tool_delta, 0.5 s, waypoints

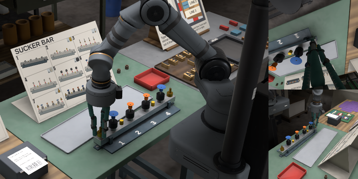R -71 979 1271, 0 100 0, -33 0 -95, 24. Camera 1046, 3 53 85, 100 -5 0

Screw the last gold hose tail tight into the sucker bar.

R500500500500500533491
